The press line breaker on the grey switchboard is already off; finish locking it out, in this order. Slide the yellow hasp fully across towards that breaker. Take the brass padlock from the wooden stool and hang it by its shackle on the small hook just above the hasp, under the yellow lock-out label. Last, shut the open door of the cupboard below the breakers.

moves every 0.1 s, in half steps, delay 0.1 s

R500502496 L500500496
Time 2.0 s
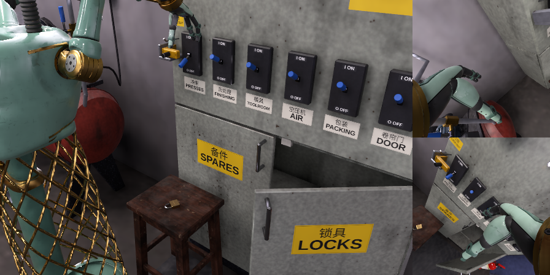C529 R483564504500600500563500578081t513490603i518589604m503590605e427525513 L382573631500600500438500422081t513510603i518411604m503411605e321550593

L507502491502504500500
L516504484506508501500
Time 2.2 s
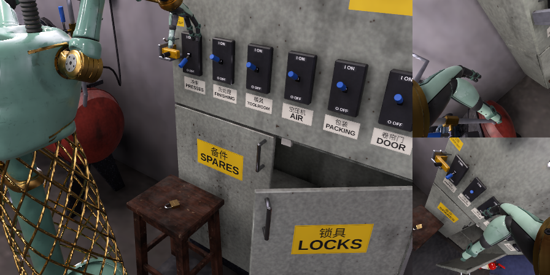C529 R483564504500600500563500578081t513490603i518589604m503590605e427525513 L382573631500600500437500422081t513510603i518411604m503411605e321550593

L527506475512514501500
L538508468516520502500
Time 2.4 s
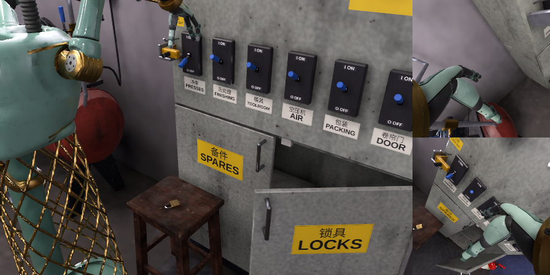C529 R483564504500600500563500578081t513490603i518589604m503590605e427525513 L384573630500600503434502425081t513510603i518411604m503411605e321550593

L547510463518526502500
L551510458520528502500
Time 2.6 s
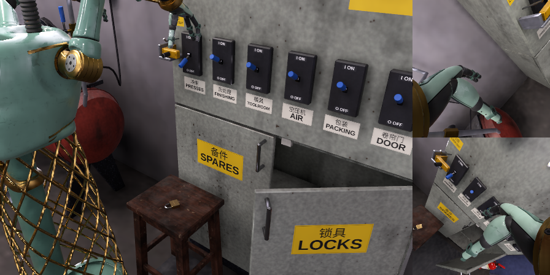C529 R483564504500600500563500578081t513490603i518589604m503590605e427525513 L389574626499600510428506431081t513510603i518411604m503411605e321549593

L553512456522530503500
L553514456522530501500
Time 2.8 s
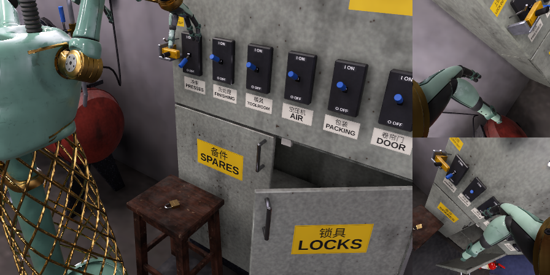C529 R483564504500600500563500578081t513490603i518589604m503590605e427525513 L396576621500598520419512443081t513510603i518411604m503411605e324548593

L553514456520530500500
L553512456520530502500
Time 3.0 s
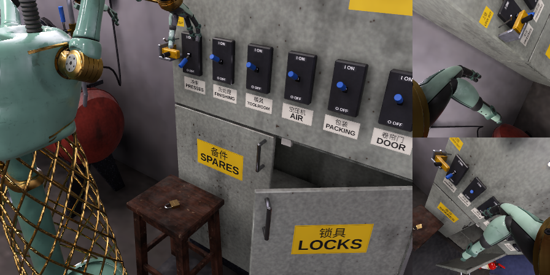C529 R483564504500600500563500578081t513490603i518589604m503590605e427525513 L401577618502596526414515451081t513510603i518411604m503411605e325547593

L553514456520530502500
L553514456520530500500
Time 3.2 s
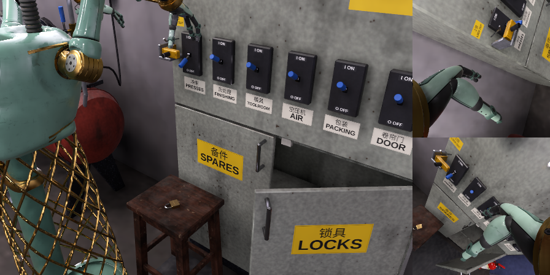C529 R483564504500600500563500578081t513490603i518589604m503590605e427525513 L408579613505594535408518465081t513510603i518411604m503411605e330545594

L553512456522530501500
R500500496 L553514456522530503500
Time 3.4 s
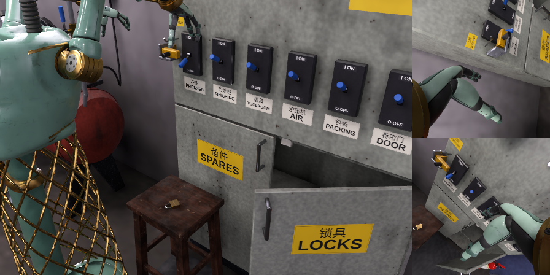C529 R483564504500600500563500578081t513490603i518589604m503590605e427525513 L414580608508590542405520477081t513510603i518411604m503411605e334543594

L551514456522530503500
L551514458520530502500
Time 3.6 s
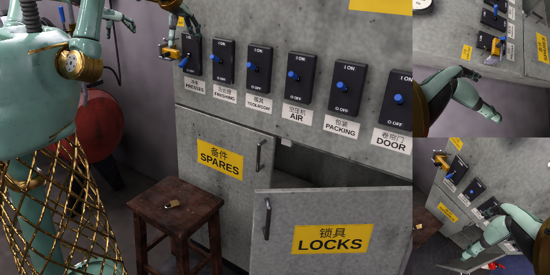C529 R483563504500600500563500578081t513490603i518589604m503590605e427525513 L420582604512586549403520490081t513510603i518411604m503411605e339542593

L551514458520530502500
L553514458522530501500e544504503
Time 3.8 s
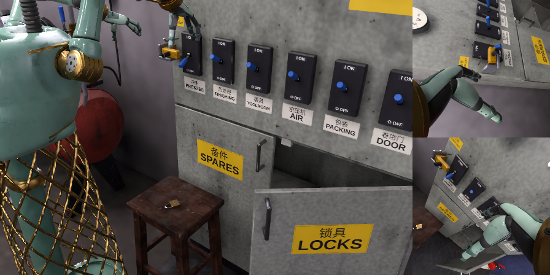C529 R483563504500600500563500578081t513490603i518589604m503590605e427525513 L424583601516584552402519499081t513510603i518411604m503411605e342541593

L553514458522530501500e544506503
L551514458522530503500e544504499
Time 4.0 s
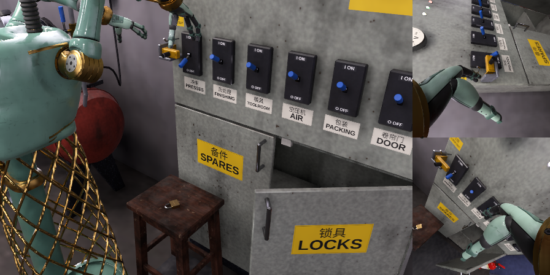C529 R483563504500600500563500578081t513490603i518589604m503590605e427525513 L432584595523578558403518515081t513510603i518411604m503411605e350541593

L551514458522530503500
L551514458520530502500
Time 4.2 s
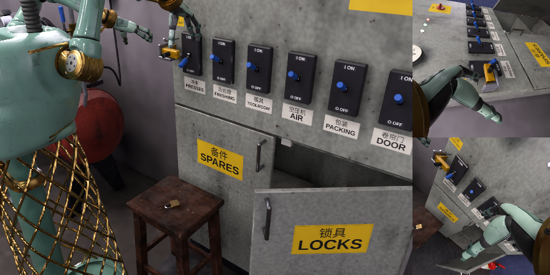C529 R483563504500600500563500578081t513490603i518589604m503590605e427525513 L438586591529573562405515527081t513510603i518411604m503411605e355541592

L551514458520530502500
L551514458522532501500
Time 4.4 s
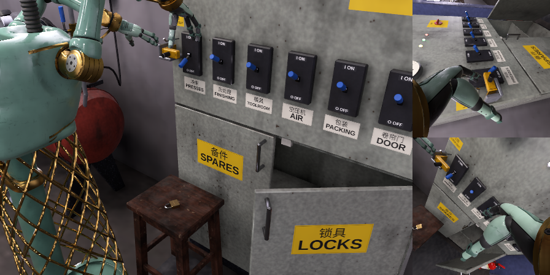C529 R483563504500600500563500578081t513490603i518589604m503590605e427525513 L442587588534570563408512536081t513510603i518411604m503411605e358541591

L553516460522532501500
L554518464522530503500
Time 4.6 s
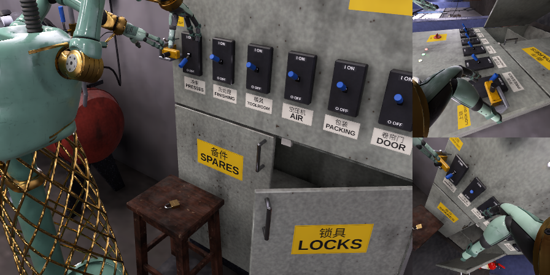C529 R483563504500600500563500578081t513490603i518589604m503590605e427525513 L448588584541565564413508548081t513510603i518411604m503411605e363542590

L554524482518524502500e544512483
L554534506512518501500e540516484
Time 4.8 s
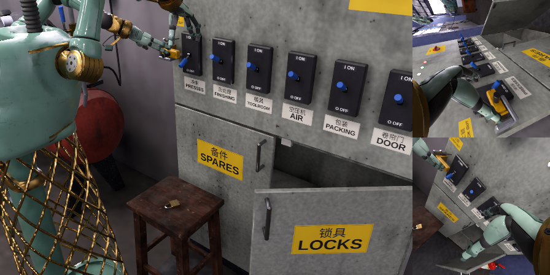C529 R483563504500600500563500578081t513490603i518589604m503590605e427525513 L455590580547560565418503557081t513510603i518411604m503410605e369543588

L546532521506510499500e533518490
L531526526502504498500e523518497
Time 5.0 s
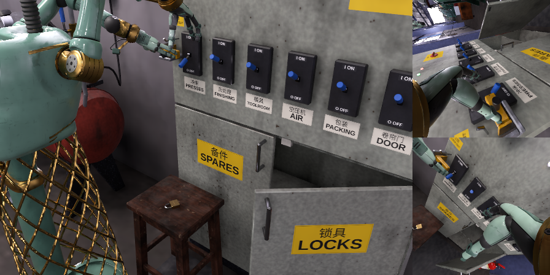C529 R483564504500600500563500578081t513490603i518589604m503590605e427525513 L461594582551558564422500562081t513510603i518411604m503410605e374544586

L514516518
L504506504
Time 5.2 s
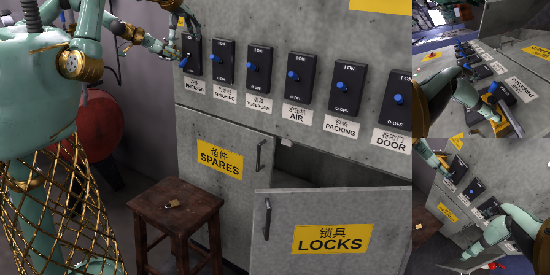C529 R483564504500600500563500578081t513490603i518589604m503590605e427525513 L464597585551557564422500563081t513510603i518411604m503410605e376546585

hold
hold
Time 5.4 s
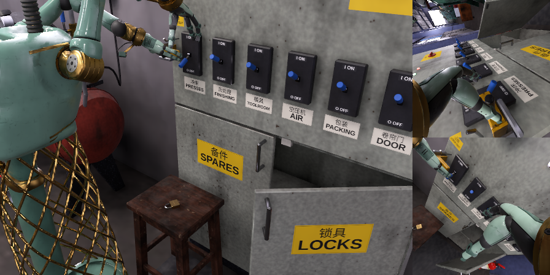C529 R483563505500600500563500578081t513490603i518589604m503590605e427525513 L464597585552557564422500563081t513510603i518411604m503410605e377547585

hold
hold
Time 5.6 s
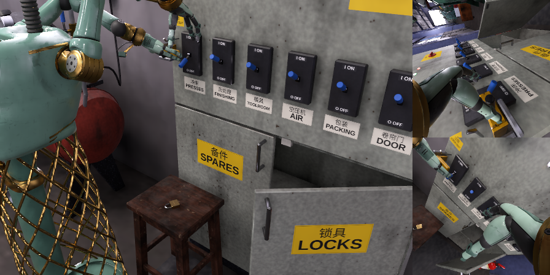C529 R483563504500600500563500578081t513490603i518589604m503590605e427525513 L464597585552557564422500563081t513510603i518411604m503410605e377547585

hold
L500500496
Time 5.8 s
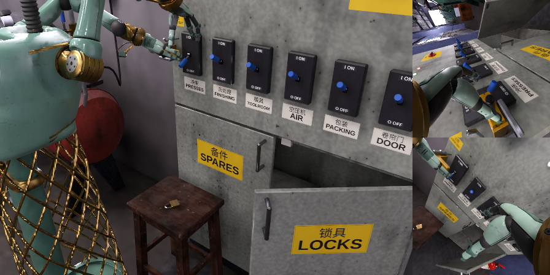C529 R483563504500600500563500578081t513490603i518589604m503590605e427525513 L464597585552557564422500563081t513510603i518411604m503410605e377547585

hold
L500500496
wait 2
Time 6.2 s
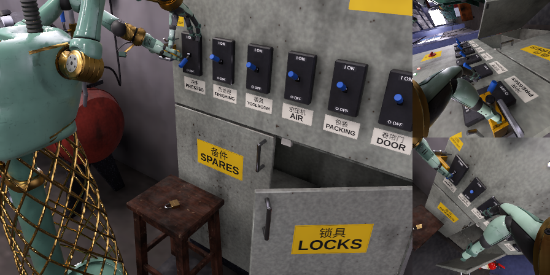C529 R483563504500600500563500578081t513490603i518589604m503590605e427525513 L464597585552557564422500563081t513510603i518411604m503410605e377547585

L509500489
L518500482
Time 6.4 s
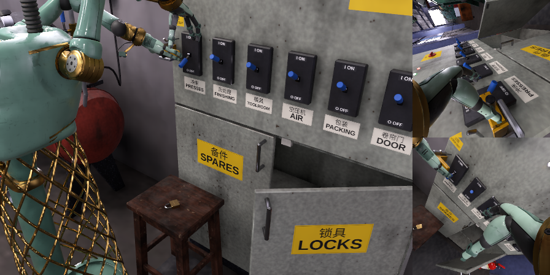C529 R483563504500600500563500578081t513490603i518589604m503590605e427525513 L464597585552557564422500563081t513510603i518411604m503410605e377547585

L525500479
L525502475
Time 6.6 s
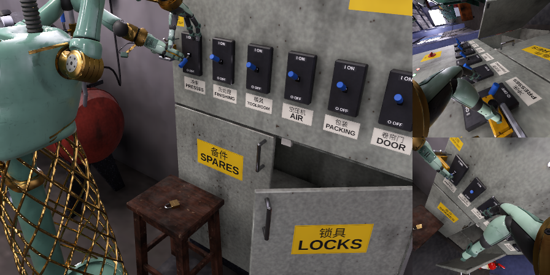C529 R483563504500600500563500578081t513490603i518589604m503590605e427525513 L466597583551557564422500563081t513511603i518411604m503410605e379547583

L527502473
L529502473t501497501
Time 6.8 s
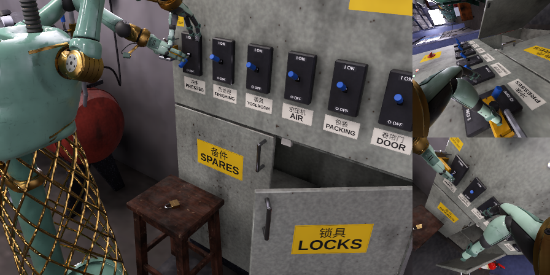C529 R483563505500600500563500578081t513490603i518589604m503590605e427525513 L470597580551557564422500563081t512513602i518411604m503410605e383547579

L527502477
L520500480t502496502
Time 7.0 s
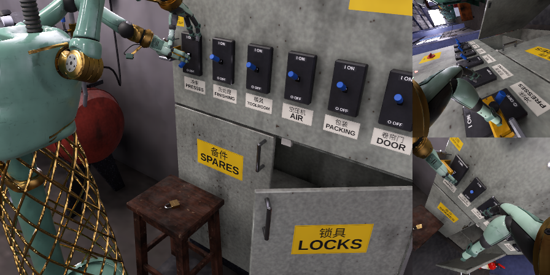C529 R483563504500600500563500578081t513490603i518589604m503590605e427525513 L472597579551557564422500563081t512513602i518411604m503410605e384547577

L512500487
Lt502495502
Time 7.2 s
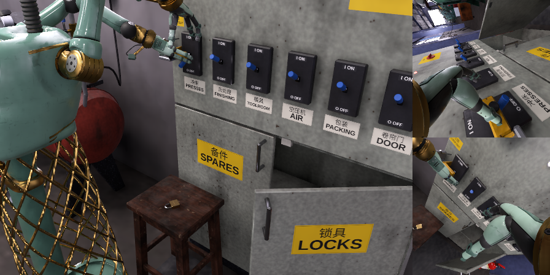C529 R483564504500600500563500578081t513490603i518589604m503590605e427525513 L474597577551557564422500563081t512512602i518411604m503410605e386548574

L500500496500500500500
hold
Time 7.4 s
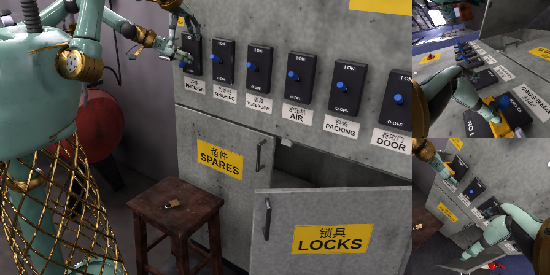C529 R483563504500600500563500578081t513490603i518589604m503590605e427525513 L474597577551557564422500563081t512512603i518411604m503410605e386548574

Lt503495502
R502504496t500504501i500496501m500496500 L500502496
